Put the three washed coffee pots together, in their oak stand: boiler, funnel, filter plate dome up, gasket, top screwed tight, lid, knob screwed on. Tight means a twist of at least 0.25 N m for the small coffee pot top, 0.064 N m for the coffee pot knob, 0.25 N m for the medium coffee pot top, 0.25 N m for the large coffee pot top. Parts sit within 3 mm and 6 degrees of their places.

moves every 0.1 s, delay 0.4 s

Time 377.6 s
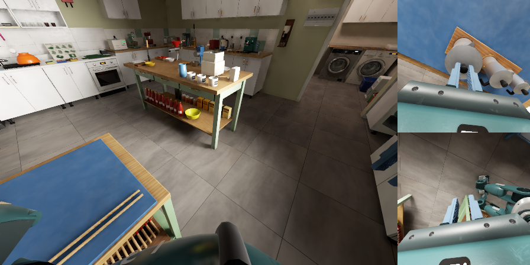C539 R593558287500600500491500400025e612488216 L330573280500600501451501413018e372527219 E511539

L499501500500500500500
hold
hold
hold
L500500500
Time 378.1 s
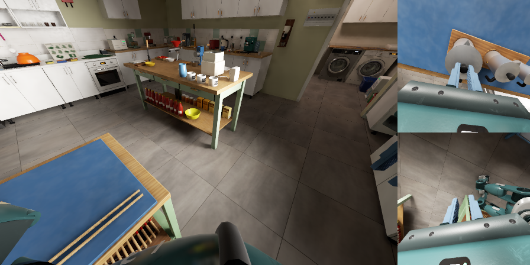C539 R593558287500600500491500400025e612488216 L330572280500600500441500419018e372527219 E511539

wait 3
L500501500500496500510
L500502500500476500509
L499503500500455500500
L499502501500444500500e501497500
L500500500500442500500
L500500500499442500500
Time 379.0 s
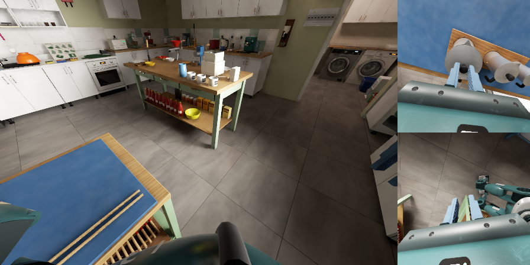C539 R593558287500600500491500400025e612488216 L330573280500600500446500416025e373527218 E511539

L500500500499442500500
L500500500500442501500e502494499
L500499500500441501500
L500499500500442500500
L500500500500441500500e502494500
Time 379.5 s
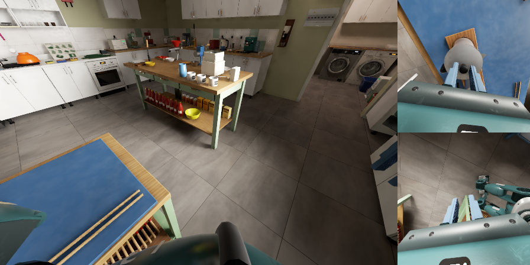C539 R593558287500600500491500400025e612488216 L330573280501600500543500410027e373524219 E511539

L500500500500441501500
L500500500500441501500
L500499500500442500500
L500500500500442500500
L500500500500441500500e503491502
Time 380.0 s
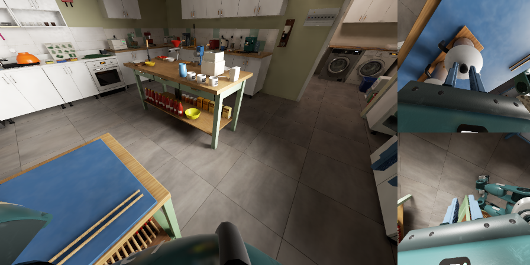C539 R593558287500600500491500400025e612488216 L330573280501600500600499495027e374520219 E511539

L500500500499441501500
L500499500499442501500
L500499500500442500500e504489503
L500500499500441500500
L500500499500442500500
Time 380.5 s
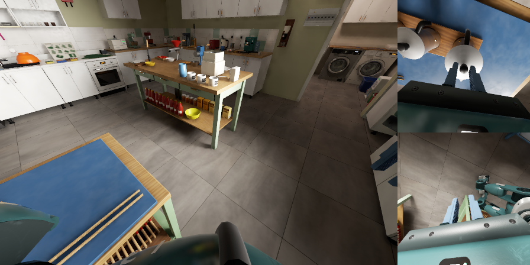C539 R593558287500600500491500400025e612488216 L330573280500600500543500590027e376514221 E511539

L500500500500442501500e504488505
L501500500499442501500
L500500500499441500500
L500500500500441500500
L500499500500441500500e506487508
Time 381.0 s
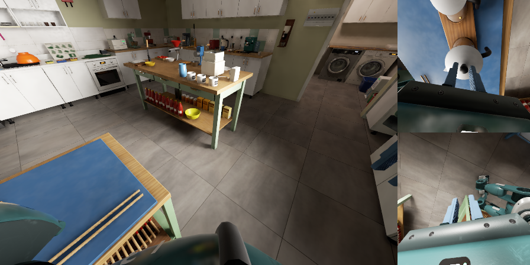C539 R593558287500600500491500400025e612488216 L330573280500600500450500587027e378508223 E511539

L500499500500446500474
L500500500500461500500
hold
L500501500500518500500
L500502500500546500500
